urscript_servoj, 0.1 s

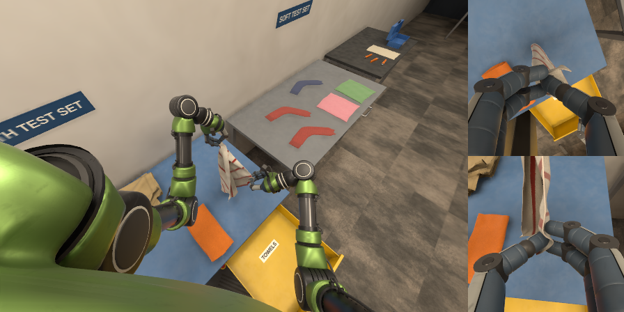R joints -16 7 101 62 -111 38, 471 74 1121, 24 70 -67, 95 -31 2, 0, tips 0 -5 141, 12 7 144, -12 5 144. L joints 16 17 120 48 -111 129, 535 257 1234, 13 -6 -99, 46 -88 12, 0, tips 0 4 142, 12 -6 144, -12 -5 144. Torso joints 828. Base. Head 20 55. Camera 102 26 1823, 54 20 -82, 34 -94 0
servoj([-0.2788, 0.1153, 1.7702, 1.0874, -1.9343, 0.6657]) # right
rq_move(255) # right
set_thumb([0.000, -0.005, 0.141]) # right
set_index([0.012, 0.007, 0.144]) # right
set_middle([-0.012, 0.005, 0.144]) # right
servoj([0.2800, 0.2956, 2.0982, 0.8455, -1.9347, 2.2557]) # left
rq_move(255) # left
set_thumb([0.000, 0.004, 0.142]) # left
set_index([0.012, -0.006, 0.144]) # left
set_middle([-0.012, -0.005, 0.144]) # left
set_torso([0.828])
set_base([0.000, 0.000, 0.0000])
set_head([0.3490, 0.9591])

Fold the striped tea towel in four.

servoj([-0.2815, 0.0825, 1.8695, 1.0859, -1.9397, 0.7422]) # right
set_thumb([0.000, 0.015, 0.129]) # right
set_index([0.012, -0.010, 0.136]) # right
set_middle([-0.012, -0.012, 0.135]) # right
servoj([0.2813, 0.2935, 2.0904, 0.8335, -1.9400, 2.2415]) # left
set_thumb([0.000, -0.018, 0.128]) # left
set_index([0.012, 0.011, 0.135]) # left
set_middle([-0.012, 0.011, 0.135]) # left
set_base([0.000, 0.000, -0.0002])
